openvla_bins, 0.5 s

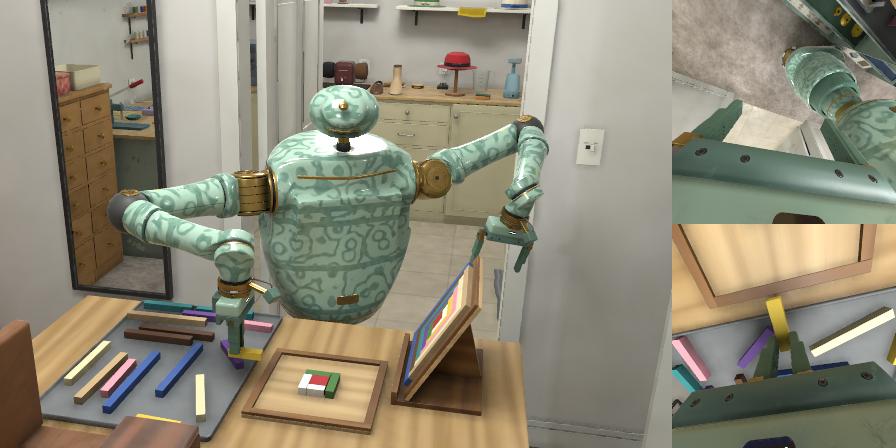R -205 250 1478, -3 94 34, -18 33 -92, 16. L 409 100 1832, -23 85 48, -97 -17 -16, 110. Base. Camera 806, 2 -94 -33

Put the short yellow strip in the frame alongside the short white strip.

210 148 82 128 130 128 22 128 128 128 128 128 128 255 128 128 128
